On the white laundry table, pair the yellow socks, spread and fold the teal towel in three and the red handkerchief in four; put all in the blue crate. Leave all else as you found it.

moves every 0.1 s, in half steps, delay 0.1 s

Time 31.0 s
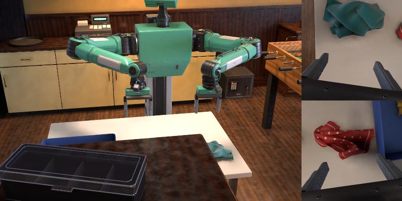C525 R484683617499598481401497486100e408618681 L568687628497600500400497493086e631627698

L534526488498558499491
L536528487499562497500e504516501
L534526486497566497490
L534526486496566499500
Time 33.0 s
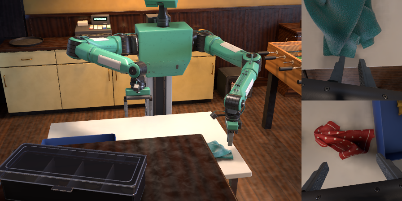C525 R484683617499598481401497486100e408618681 L595722616500600499509501600028e634648699

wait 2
L499502502
L501522504
L503544505
L502550507
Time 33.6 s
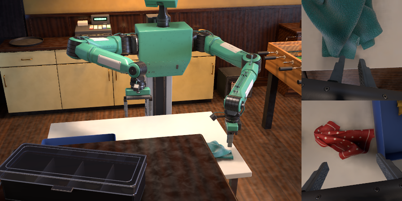C525 R484683617499598481401497486100e408618681 L595725616500600499509501600028e634649699

L501544504
L501534504
L501522504
L501512504
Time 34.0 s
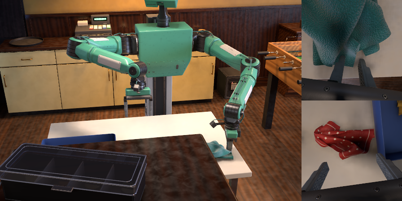C525 R484683617499598481401497486100e408618681 L595734616500600499509501600028e632654699

L501510504
L501506504
L501506504502500501494
L499504502
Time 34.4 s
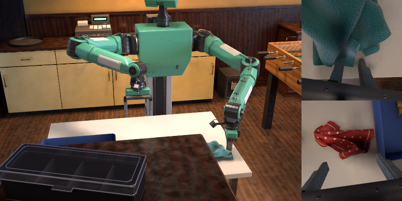C525 R484683617499598481401497486100e408618680 L595734616500600498509502600025e633655699

L500504500503500499492
L501504498
L499504496500500500494
L500504494
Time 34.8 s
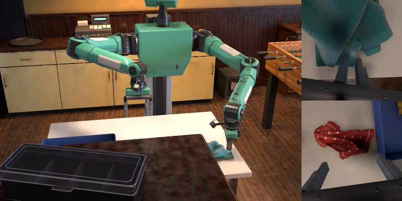C525 R484683617499598481401497486100e408618680 L595734616500600499509501600008e632655699

L501504496500500500495
L501504496
L501504496
L501504498
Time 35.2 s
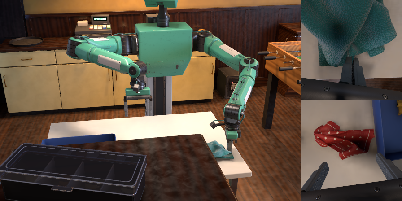C525 R484683617499598481401497486100e408618680 L595734614500600498509502600002e630655698

hold
hold
R525502506499518497497 L508480503500500500507
R553506513500536494500 L516456501
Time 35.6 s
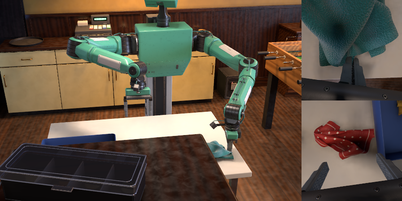C525 R485683617499598481401497490097e409618680 L595733614500600499509501600002e630655698

R578510520501552490497 L530430499
R592512522500562487500 L540420501
R599514525500568487497 L545420498
R597514524500570487500e582498470 L550432496
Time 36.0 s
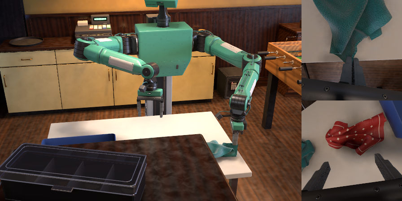C525 R501686620499598481403504526091e417618675 L601720613500600499509501600002e634649700

R597514524498570487497 L552440494e506470500
R598514522498570487500 L553446492
R596514523500568487497 L552450494
R596514523500568487500 L551454494
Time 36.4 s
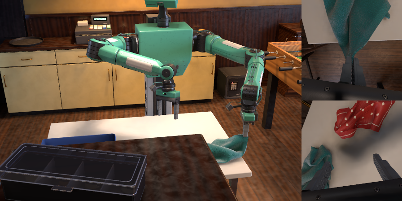C525 R521689625499598481429513569085e434618670 L612708611500600499509501600003e638643701

R596514523499568485497 L546456494
R596514521499568485500 L539462496
R596514521498570487497 L523474499501500498500
R594516521498568487500
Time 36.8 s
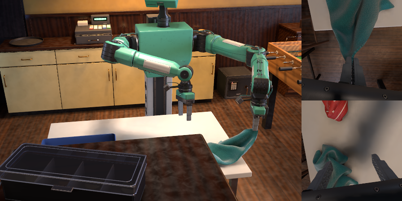C525 R542693629499598481472518594079e452620667 L622700610499600499509501600003e639640702

R597520519499570485497
R596522517499570485500e599522507
R596526515497568484497e601524513
R597528511497568484500
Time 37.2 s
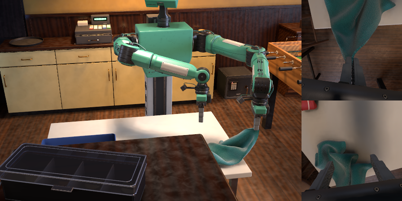C525 R563697632499598481523519595073e472623667 L622699610500600499509501600003e639639702

R598532509497568482497
R597534507497566482500
R583530504497556484497
R566524503496544486500
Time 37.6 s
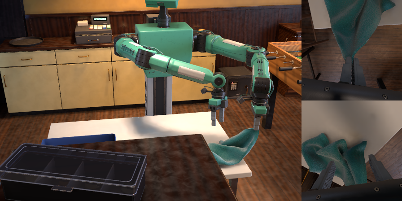C525 R584705634501598479567515573067e493630672 L622699610500600499509501600003e639639702

R534512501497526491497
hold
R496498501499502497496
hold
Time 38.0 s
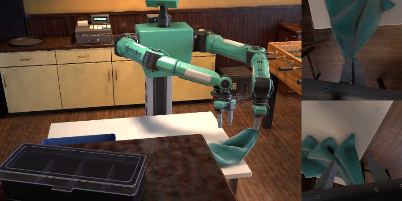C525 R591707634503597478578512561060e502634675 L622699610500600499509501600003e639639702

R497498501500498500500
hold
hold
R497496503
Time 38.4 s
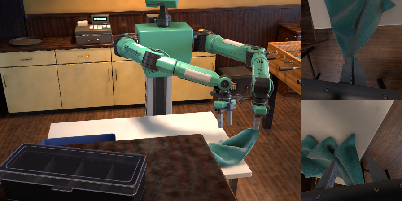C525 R591708634503597478578512562060e502634675 L622699610500600499509501600003e639639702

hold
L497496503
hold
L497496503
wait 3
R496508505506504500489
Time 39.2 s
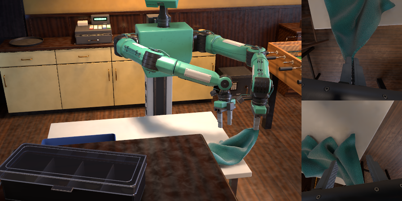C525 R591707634503597478578512562060e502634675 L622699610500600499509501600003e639639702

R494520506513510498472
R494538506520514498500
R492550506522514497494
R494554506517508499500
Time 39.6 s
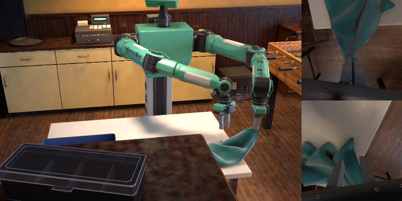C525 R590712634503599486582506558032e503639676 L622699610500600499509501600003e639639702

R494544504506504500500
R498524506
R497506503
R497498501501500498500
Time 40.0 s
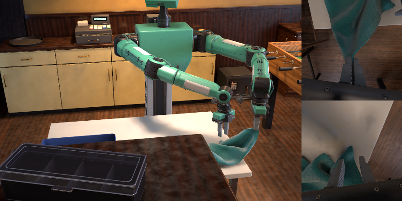C525 R589721635503600493584501554030e504646677 L622699610500600499509501600003e639639702

hold
R497498501500500500500
R497496503
R497500503
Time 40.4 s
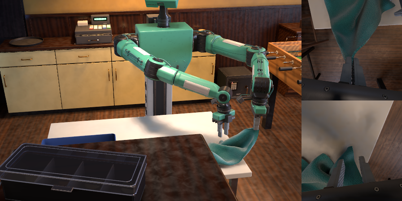C525 R589722635503600494584501554030e504646677 L622699610500600499509501600003e639639702

R497520503
R497542503
R497550503
R499544502
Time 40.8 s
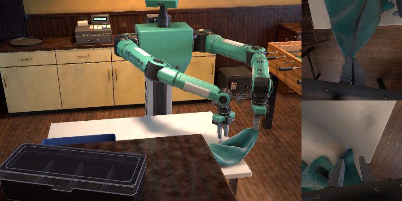C525 R589726635503600494584501554030e505649677 L622699610500600499509501600003e639639702

R499530504
R499520504
hold
R497508503
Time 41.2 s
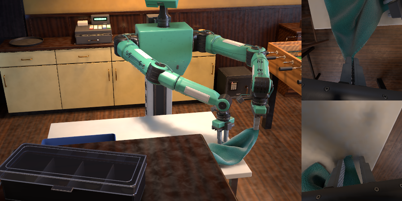C525 R590732635503600493584502554030e507653679 L622699610500600499509501600003e639639702

R497506503
R496504505503500499492
R495504503
R491504501503500499486
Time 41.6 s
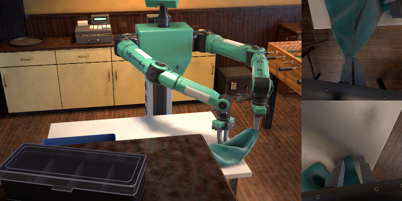C525 R590732635503600493584502554029e507653679 L622699610500600499509501600003e639639702

R489502501
R490502499500500500492
R490502499
R490502499501500498495
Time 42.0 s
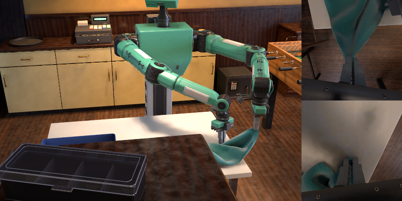C525 R588732634503600493584502554006e506653678 L622699610500600499509501600003e639639702

R489502496
R489502496
hold
hold
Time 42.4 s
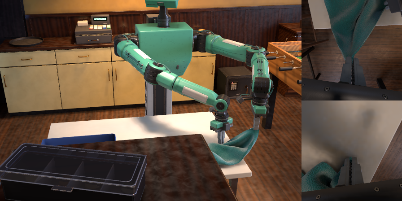C525 R587732633504600493584501555003e504652677 L622699610500600499509501600003e639639702

R495502503
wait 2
R494484500501500503507 L496492501
R491462497501498503500 L496484499
R489436494502496501500 L494476498500498500500
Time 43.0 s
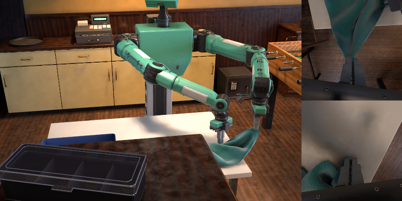C525 R587730633503600494584501555003e504652677 L622699610500600499509501600003e639639702

R487418494502494501500 L492472497
R485402493502492501500 L491468497
R484394491502492501500 L491464495500498500500e478482484
R483390488504492501500 L493464496
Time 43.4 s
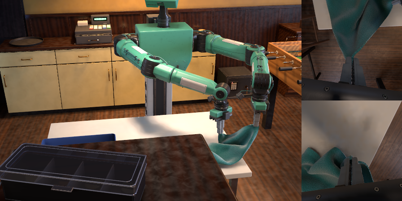C525 R584713631502600495581501559003e500643674 L621693608500600499508501600003e637637701

R482390490504490501500 L493462496
R482390490502490501500 L491456495500498500500
R483388488500490500500 L489446494498496499500
R480390485498490499500 L489432494496498499500
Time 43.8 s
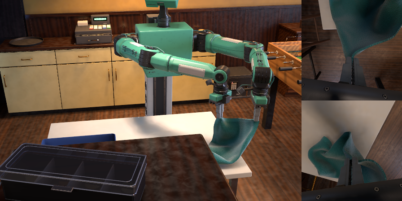C525 R581690628502600497577500564003e497631673 L620685607500600499507501600003e635633700

R478390484497488497500 L490420492492498497500
R475390481493486496500 L488410492491496497500e479456493
R475392481493486496500 L486402491491496497500e476452496
R473390479491486497500 L486394491488498498500e477454494
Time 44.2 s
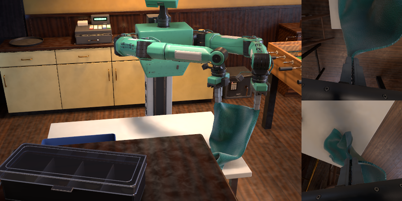C525 R577667624505600494571501571003e493619674 L618668604501600494504506600003e633625699

R475394479491486495500 L488394492488498498500e474454496
R475392479491486495500 L490390492488496498500e469452498
R473392479491486497500 L486390491486496497500e464452494
R466396474488482498500 L480396489486496497500e458458492
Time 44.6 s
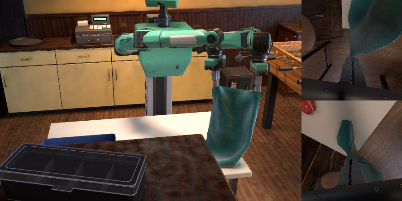C525 R572642619509599488562504578003e490606677 L615643602503599484502516599003e627612700

R461400466486478497500 L479402487484496499500e459458491
R449416451482470498500 L472418482483494501500e458464492
R438436439479464499500 L468434477481492500500
R433456429476458503500 L460454474481492500500
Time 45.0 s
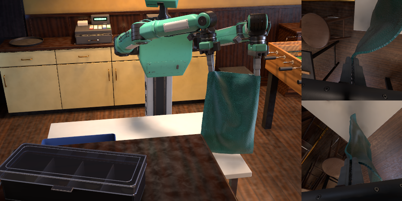C525 R564625611513597479548512587003e488600678 L611627598504597475499525597003e622605700

R428470424473456506500 L456470473482490503500
R433482423472456508500 L454482474484490503500
R437490424472458510500 L451488477486492504500
R444498429471462511500 L448498479490492505500
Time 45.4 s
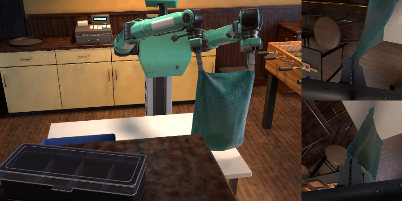C525 R550620594517593467518530594003e479598676 L603621592504593464492537593003e617602698

R448504434471464511500 L451502482492492506500
R459506446476470509500 L458506486494494506500
R469504460483478507500 L470504490494496504500
R485500480 L484502497
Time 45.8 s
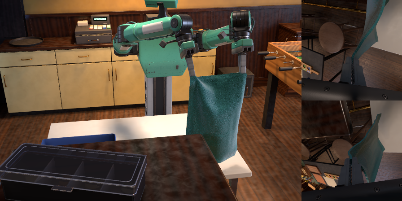C525 R540621580520587454492548587003e471601673 L593622587503591458485541590003e612604696

hold
R501496504497500501500
hold
hold
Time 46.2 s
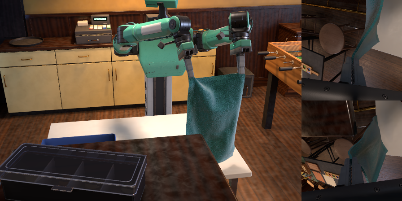C525 R539621579519586453490549586003e471601673 L592622587502591458485542590003e612604696

hold
hold
R498500506
hold
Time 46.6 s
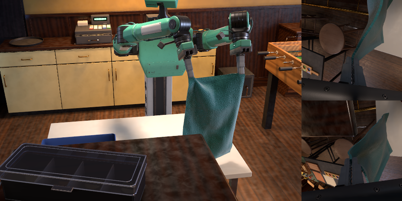C525 R539621579519586453490549586003e471602673 L592622587502591458485542590003e612604696

R496500505
hold
hold
hold
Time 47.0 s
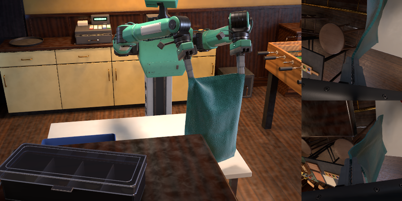C525 R539621579519586453490549586003e470602673 L592622587502591458485542590003e612604696

hold
hold
hold
hold
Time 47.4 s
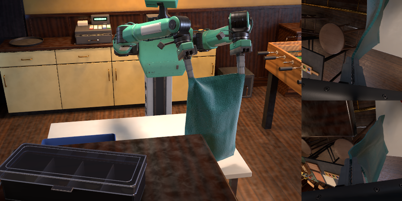C525 R539621579519586453490549586003e470602673 L592622587502591458485542590003e612604696

hold
hold
hold
hold
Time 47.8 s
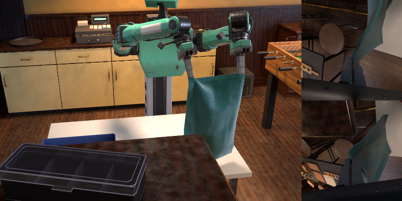C525 R539621579519586453490549586003e470602673 L592622587502591458485542590003e612604696

hold
hold
hold
hold
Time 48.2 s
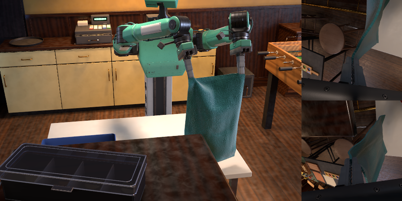C525 R539621579519586453490549586003e470602673 L592622587502591458485542590003e612604696

hold
hold
hold
hold
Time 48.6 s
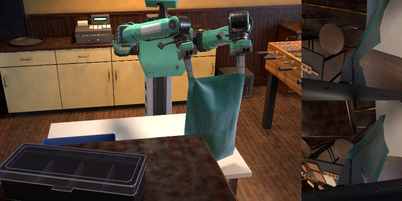C525 R539621579519586453490549586003e470602673 L592622587502591458485542590003e612604696

hold
hold
hold
hold
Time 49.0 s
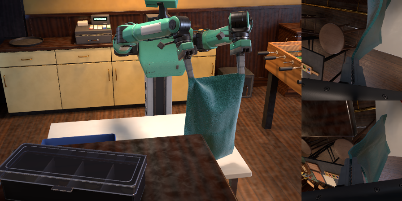C525 R539621579519586453490549586003e470602673 L592622587502591458485542590003e612604696

hold
hold
hold
hold
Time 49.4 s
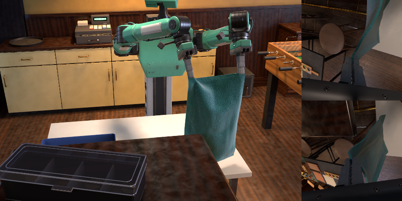C525 R539621579519586453490549586003e470602673 L592622587502591458485542590003e612604696

hold
hold
hold
hold
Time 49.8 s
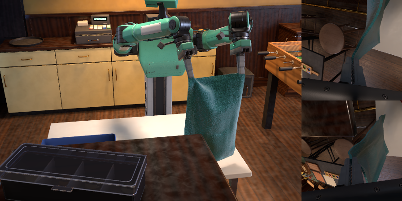C525 R539621579519586453490549586003e470602673 L592622587502591458485542590003e612604696

hold
hold
hold
hold
R494512517509500503500 L500514519508500501500
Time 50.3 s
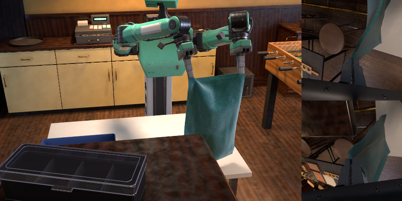C525 R539621579519586453490549586003e470602673 L592622587502591458485542590003e612604696

R491530535518500508500 L499532535521500501500
R488540555530498512500 L496542556533500502500e490510492
R484540568537500516500 L491542571539500502500e491508491
R484538581539500517500 L487538582541500503500e500512494
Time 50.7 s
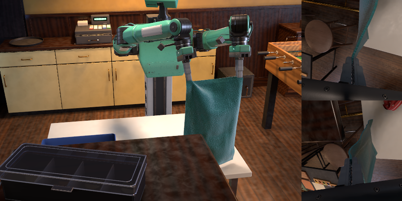C525 R537628586514593467487535593003e470603673 L592629595501597474485526595003e612605695

R486540586537500516500 L487538584539500502500
R485546584530500512500 L487546582531500502500
R485554577519500506500 L487554578519500500500
R484560575509500503500 L488560574
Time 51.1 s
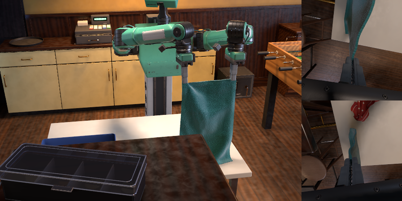C525 R535637603504599489485512598003e468604672 L590639611500600498485502599003e618608696

R486564573506500502500 L489562572e569532527
R486564573e441522493 L489564572e563530527
R489566572504500499500e447520495 L489564572e556532527
R487564571e453522495 L487564570e551536525
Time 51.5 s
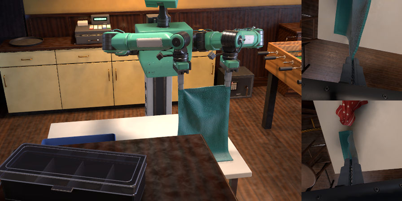C525 R532650617503600492485508599003e453609670 L587652626501600499485501599003e634614703

R487566570504500501500 L487564570e543532523
R487564570 L488566568
R487564570504500501500 L488564568
R487564571 L487564570
